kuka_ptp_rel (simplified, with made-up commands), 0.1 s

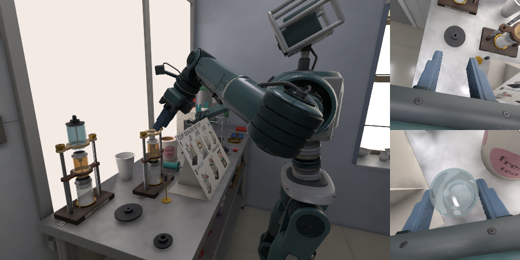R joints 75 47 -99 64 -54 54 -76, 567 -257 78, 14 56 -82, 97 -25 0, 59. L joints 104 84 -80 131 -99 83 47, 419 332 363, 58 1 -81, 1 -100 0, 36. Torso joints 496. Base. Camera 113 872 508, 34 -91 -26, -94 -35 0

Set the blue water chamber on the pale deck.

R: PTP_REL {A1 0.93, A2 0.55, A3 -0.01, A4 0.99, A5 -0.35, A6 0.47, A7 0.94}
R: GRIP(53.6)
L: GRIP(35.7)
